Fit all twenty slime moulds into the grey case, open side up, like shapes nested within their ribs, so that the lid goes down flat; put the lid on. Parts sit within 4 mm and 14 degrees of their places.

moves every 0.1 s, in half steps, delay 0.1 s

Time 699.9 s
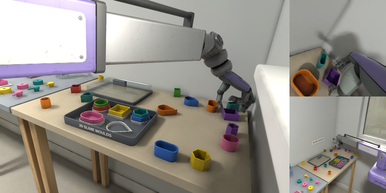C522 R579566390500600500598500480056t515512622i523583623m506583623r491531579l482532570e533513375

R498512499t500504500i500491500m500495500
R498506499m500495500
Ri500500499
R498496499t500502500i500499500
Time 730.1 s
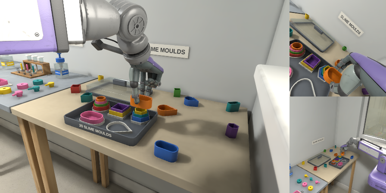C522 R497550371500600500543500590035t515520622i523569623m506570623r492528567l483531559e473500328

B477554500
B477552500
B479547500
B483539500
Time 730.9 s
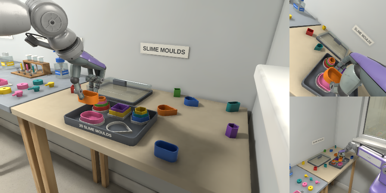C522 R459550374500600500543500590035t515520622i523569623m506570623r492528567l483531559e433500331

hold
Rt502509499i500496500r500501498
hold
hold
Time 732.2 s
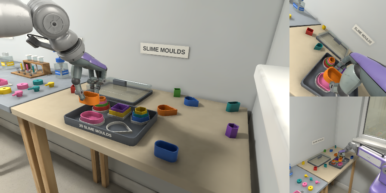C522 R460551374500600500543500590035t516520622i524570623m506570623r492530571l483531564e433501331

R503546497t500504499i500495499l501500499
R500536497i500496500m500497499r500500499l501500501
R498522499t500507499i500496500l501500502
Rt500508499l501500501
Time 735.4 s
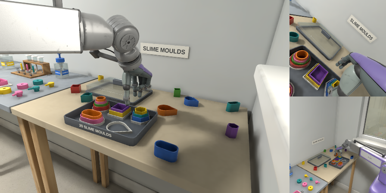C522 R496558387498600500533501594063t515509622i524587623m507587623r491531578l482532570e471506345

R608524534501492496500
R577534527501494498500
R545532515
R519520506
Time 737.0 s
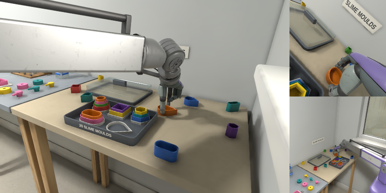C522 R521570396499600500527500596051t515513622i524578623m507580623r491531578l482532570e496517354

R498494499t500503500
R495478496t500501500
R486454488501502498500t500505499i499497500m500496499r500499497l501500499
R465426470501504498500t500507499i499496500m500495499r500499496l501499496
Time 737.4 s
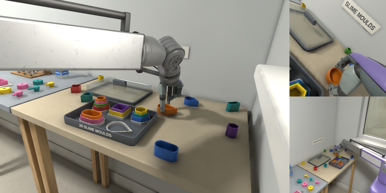C522 R520567395499600500528500596049t515514622i524578623m506578623r491531578l482532570e496515354

R441410452500506500500t500508499i500495500m500494499r500499496l502499496
R418422432500510500500i500495500r500499496l502499496
R402450421500512500500r500499496l501499496
R396492416499512502500t501508499r500499496l501499496
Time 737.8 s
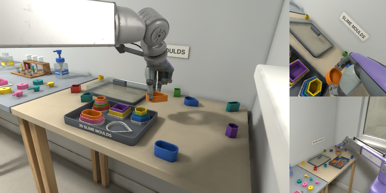C522 R507552384500600500533499594047t515514622i524576623m507577623r491530574l483531565e483502345

R397530417499510502500r500499496l501500497
R409558425499510502500t501507499i500497500m500497499r500499496
R424566438499508502500t500506499r500500496l500501499
R450554460t500505500i500498500l500501500
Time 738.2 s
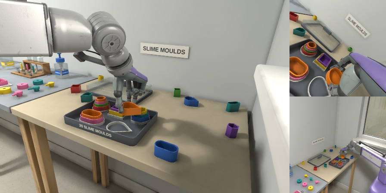C522 R487559368500600500540500592047t515515622i524576623m507577623r492529570l484531561e461506329

R473532479500502500500t500504500r500501498l500500502
R491514492m500498500r500501500l500500503
R497504497t500504499r500500501l500500504
Rt500503499i499499500r500500502l500501504
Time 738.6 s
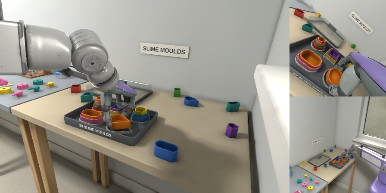C522 R482565364500600500542500591048t515514622i524576623m507577623r492530570l483531562e453512324

Rr500500502
Rl500501503
R500500500500502503500t500502500r500500501
R500504500500504506500i500498500r500500501
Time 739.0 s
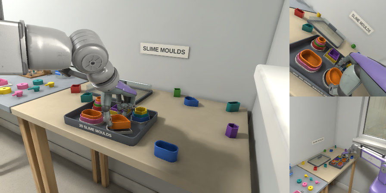C522 R482565364500600500542500591048t515514622i523577623m507577623r492530573l482532565e453512324

R500510500500504506500t500501500i500499500m500499500
R500516500t500501500i500501500m500501500r500500499l500500499
R500514500t500500499
R500508500t500499500i500501500m500501500
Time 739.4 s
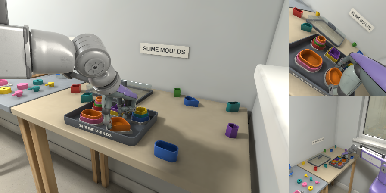C522 R482568365497600500544501590049t515514622i524578623m507578623r492530573l482532565e454514324

Ri500501500m500501500
Rt500498500i500503500m500502500
Rt500496500i500506500m500506500r500500501l500500501
Rt500497500i500506500m500505500r500501503l500500503
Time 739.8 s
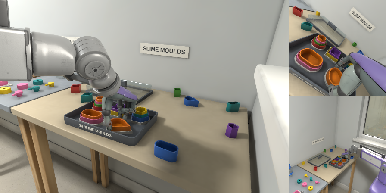C522 R482568365497600500544501590053t515512622i524580623m507580623r492530573l482532565e454515324

Rt500499500i500503500l500500504
R503494497t500501500r499501503l500501504
R508478491t500502500r499500502
R521462481501502498500t500502500i500501500m499497500r500500502l500501503
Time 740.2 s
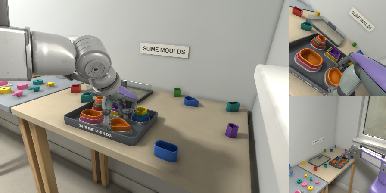C522 R483568364497600500544501590058t515511622i524584623m507584623r491531577l482532569e454514324

R547454461t500505500i500498500m499495500
R572458441501502498500i500494500m500494500l501500501
R592474426500504497500i500492500m500494500
R602492419i500494500
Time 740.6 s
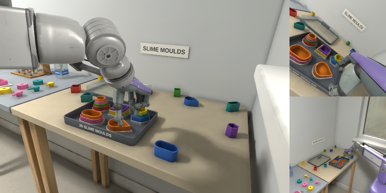C522 R494559355498600501545500589049t515515622i524581623m506579623r492531578l482532570e461508318

R598504420497504497500t500501500i500501500
R587508430t500502500i500500499
R563516448t500503500i500498500
R537518469498502499500i500499500
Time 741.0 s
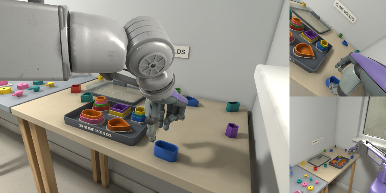C522 R513560340499600500547500588045t515517622i524578623m506576623r492531578l482532570e479508307

R515512486t500501500i500499500
Rt500501500i500499500
hold
hold
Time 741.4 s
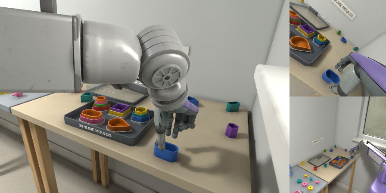C522 R516563337499600500547500588042t515519622i524576623m506576623r492531578l482532570e483510304

R499508502
R499518502500498500500t499502500i500496500m500497500
R499522502t499505500i500493500m500494500
R500520500i500492500m500494500
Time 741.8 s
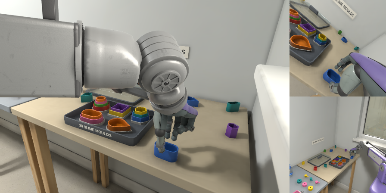C522 R516565338499600500547500588039t515520622i524573623m506574623r492531578l482532570e483512304

R500514500t500505500m500494500
R500506500t500505500
Rt500501500i500497500m500499500
R497496500t501505498i500495499m500497498r500500498l500500499
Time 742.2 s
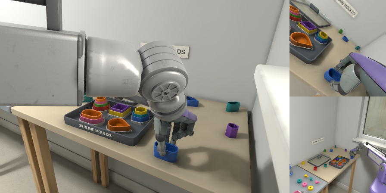C522 R516568338499600500547501588028t515524622i524567623m506568623r492531578l482532570e483515304

R490482505t501507498i499494499m500496498r500499496l501499496
R480464511i499496499m500497499
R453446531501498498500t501509498i499495499m500496499r500499496l502499496
R423440550r500499496l501500496
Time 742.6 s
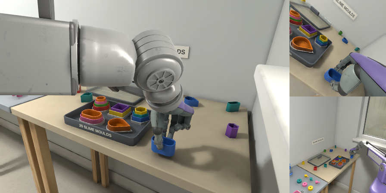C522 R514563339500600500547500588027t515524622i523566623m506567623r492530575l482531567e481512305

R401458563500498500500i500494499r500499496l501500496
R391480572500496500500r500499496l501500496
R385494575r500499496l501500497
R385498575r500499496l500500497
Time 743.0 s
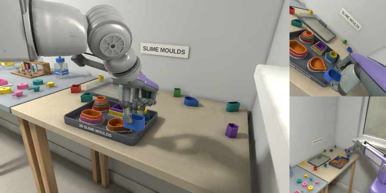C522 R493556353501600500545500589026t515525622i524565623m506566623r492529570l483531561e464505314

R385500575500496503500
R388500575r500500497
R401500566502496501500
R423500550
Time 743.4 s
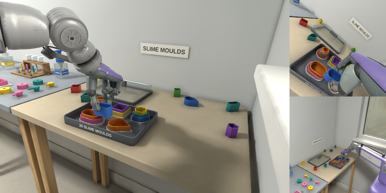C522 R470556369500600499543501590026t515525622i524565623m506566623r492528567l483531559e443504326

R454504529
R480510511r500501498
R495508503
hold
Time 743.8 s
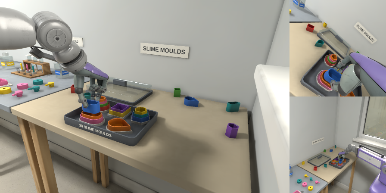C522 R461557374500600500542500591026t515525622i524565623m506566623r492529566l483531559e434505331

hold
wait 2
R501502498503504503500
R504506498506506505500
R501514498505506504500
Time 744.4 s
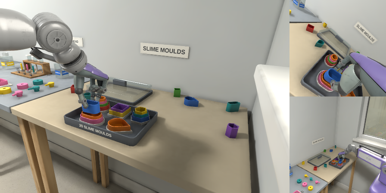C522 R461558374499600501543500590026t515525622i524565623m506566623r492529566l483531559e434506331

R501522498t501506499i499496500m500498500
R498526499t500502500i500499500m500499500
R498524499t500499500i500501500m500500499r500499500
R498516499m500501500r500499500
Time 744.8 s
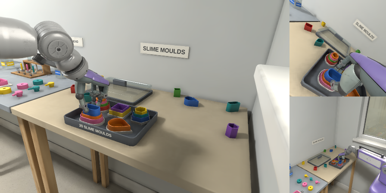C522 R461562374497600503546499589027t515524622i524566623m506567623r492529566l483531559e434510330

Rt500499500i500501500m500501500r500500499
Ri500501500m500502500r500501500
Rt500497500i500504500m500503500
Ri500503500m500503500
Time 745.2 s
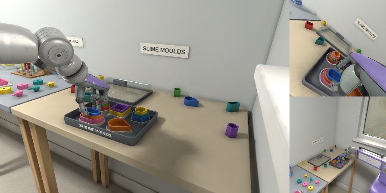C522 R461564374498600503546499589030t515523622i524567623m506568623r493529566l483531559e434512330

Rt500499500i500506500m500503500r499500503l499501504
Rt500501500i500503499r499501505l500500508
R500490500i500503499m500502500r499501506l500501506
R500474500499500502500t500497500i500504500m500505500r499502505
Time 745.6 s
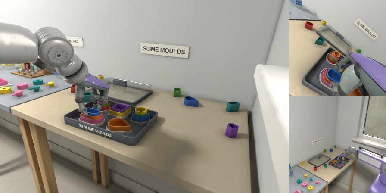C522 R461564374498600503546499589036t514521622i524572623m506572623r492530570l482531562e434511330

R492466512497496500500t500495500i500507500m500507500r500501503l500501502
R480472533497490500500r500501503l500501503
R464480564500484500500
R449490590500476500500r500500502l500500504
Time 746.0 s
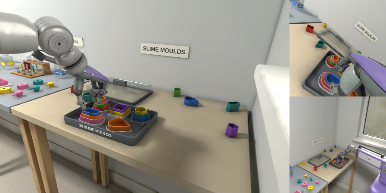C522 R459559378497600501543500590046t514517622i524579623m506578623r492531575l482532566e434507333

R436496608500470500500
R432500616501468498500r500500501
R430500619501468498500
R430498619501468498500
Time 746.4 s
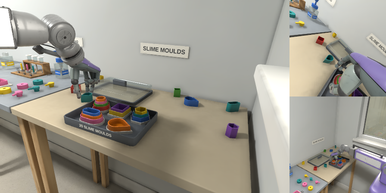C522 R447558398498600500525501597048t514516622i524580623m506579623r492532578l482532570e429506351

R431498617501468498500
R431498620501468498500
R435502613503468500500
R441510602503472500500
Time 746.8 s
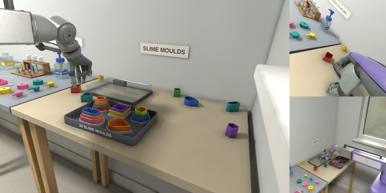C522 R433558423500600499502501600048t514516622i524580623m506579623r491532578l482532570e424506374

R455518577502478501500
R472522547502486501500
R489520519
R496510505
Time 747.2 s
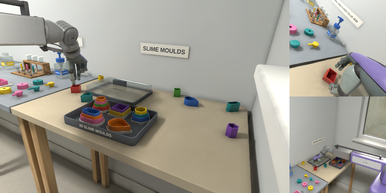C522 R423561440500600499486501599048t514516622i524580623m506579623r491532578l482532570e420509391

hold
hold
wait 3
R503496497
hold
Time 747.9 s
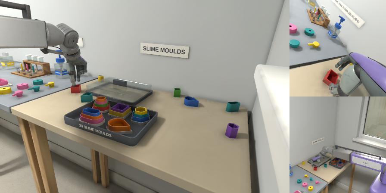C522 R422563441500600500485500599048t514516622i524580623m506579623r491532578l482532570e420511392

hold
hold
R500508497
R498516499500498500500t501501500i500498500m500499500
R498520499t501504500i500495500m500495500
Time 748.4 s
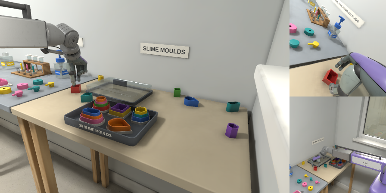C522 R423563441500600500485500599048t514516622i524580623m506579623r491532578l482532570e420511391

R500518497
R500514497t500503500i500495500m500495500
Rt500503500i500495500m500495500
R501500498t500504500
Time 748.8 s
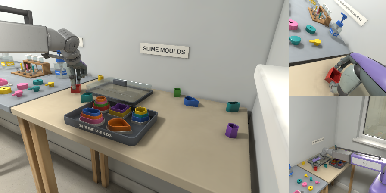C522 R422567441500600500484500599039t515520622i524574623m506574623r491532578l482532570e420514392

R500496497t500504500
R501482496t500504499i499498500r500499499
R505460494500502500500t500507498i499496499m500497499r500499496l501500497
R521432481500506500500l502499496
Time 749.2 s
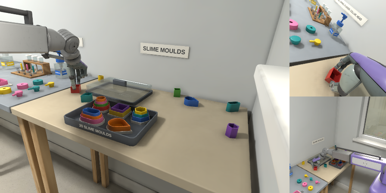C522 R422567441500600500484500599035t515522622i524572623m506572623r491532578l482532570e420514391

R541412461501512498500t500508498i500495499m500494498r500499496
R568422437500518500500m500495499r500499496l501499496
R588444420500524500500r500499496l501499496
R598472410500528500500t501508498r500499496l501499496
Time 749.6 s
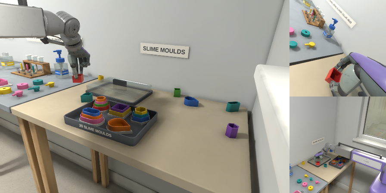C522 R431552434500600500492500600033t515522622i524571623m507571622r492530574l483531565e425501384

R601490407500530500500r500499496l501500497
R602498406500530500500r500499496
R604500407498530499500
R605502406498530499500r500500496l500501499
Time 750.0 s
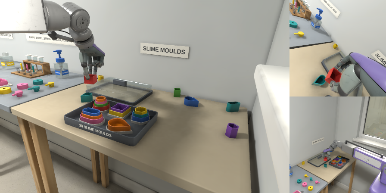C522 R451548416499600501513499599033t515522622i524571623m507571623r492529570l483530561e436498367

R602508406498528499500
R598524410498528499500
R589540418498526499500
R565542440498518499500r500500497
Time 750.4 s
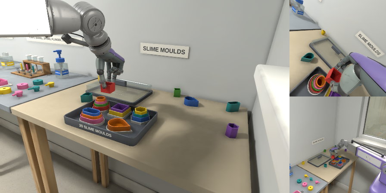C522 R472550396499600500533500594033t515522622i524571623m507571623r492529567l483531559e449500351

R542534460498512499500
R521518481
hold
hold
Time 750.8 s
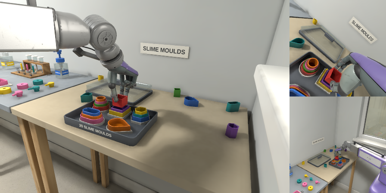C522 R482557387499600500542500591033t515522622i524571623m507571623r492529566l483531559e455506344

hold
hold
hold
R497500500
hold
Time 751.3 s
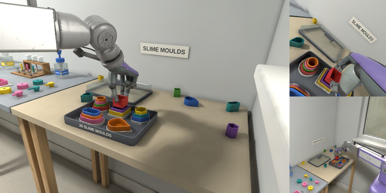C522 R482558387500600500542500591033t515522622i524571623m507571623r492529566l483531559e455506345

hold
hold
R500500500501500498500
R500504500503500497500
R498512499
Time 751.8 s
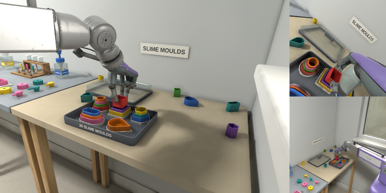C522 R482558388500600500542500591033t515522622i524571623m507571623r492529566l483531559e454506345

R498520499t501506499i499497500m499496499r500500499
R498524499t500502500i500499500m500499500l501500500
R498524499t500499500i500501500m500501500r499500500l500500499
R498516499r499500500l500500501
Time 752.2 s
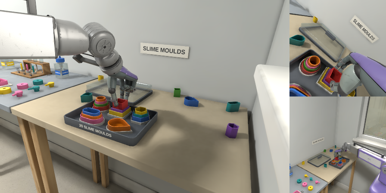C522 R482562388501600501542499591034t515522622i524571623m506571623r492529566l483531559e454510344

R498506499t500499500i500501500m500501500r500500499l500500501
Ri500501500m500501500r501500500
R498500499t500498500i500502500m500502500
Rm500502500
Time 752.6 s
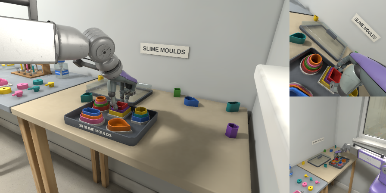C522 R482564388501600501542499591037t515520622i524572623m507572623r492529566l482531559e454512344

hold
hold
R500480500t500498500i500502500m500502500
R503462500499500502500t500494500i500506500m500507500r499500503l500500502
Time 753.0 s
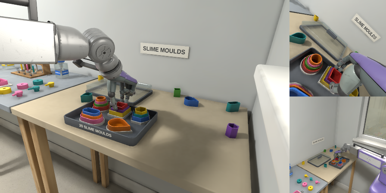C522 R481564388501600501542499591040t515519622i524574623m507574623r493529566l483531559e454512344

R509450502499504502500t500491500i500510500m500510500r499501506l500499506
R522452508499512502500t500493500r499501506l500500505
R549468523500526500500r499502505
R577488537500542500500t500499500r499502504l500501502
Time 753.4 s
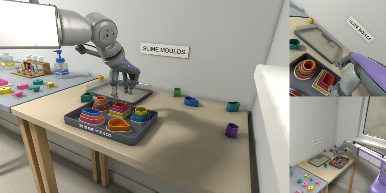C522 R485555389500600500547500588058t515511622i524583623m507584623r492530572l482531564e455505346

R603498549500556500500r500501503l500501502
R616498555500562500500r500500504l500501506
R622498557501566498500l500501506
R622498557500566497500
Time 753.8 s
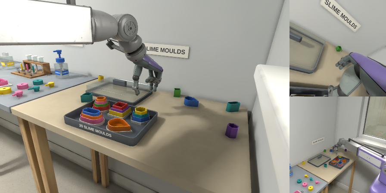C522 R506554399499600499578501563059t515510622i524584623m507584623r491531577l482532568e467503360

R612498554500560497500
R596498545500552497500
R565498529503536497500r500500499
R534496516503520497500
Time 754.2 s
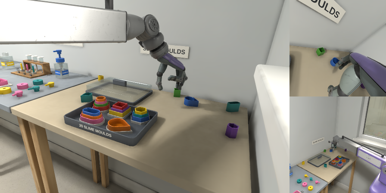C522 R528555410499600499596501528059t515510622i524584623m507584623r491531579l482532570e483503380

R513496506500510497500
hold
hold
hold
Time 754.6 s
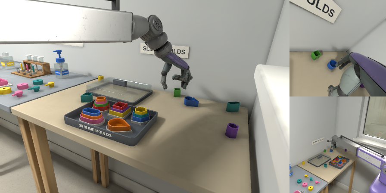C522 R531554411500600500598500521059t515510622i524584623m507584623r491531579l482532570e486503384

B501497500
B505488500
B511476500
B516464500
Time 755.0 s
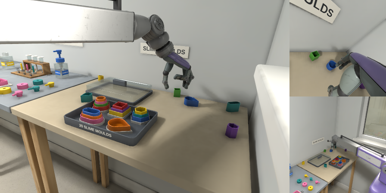C522 R534554411501600500598499521059t515510622i524584623m507584623r491531579l482532570e488504384

B520454501
B523447501
B524445500
R498498499 B524445500
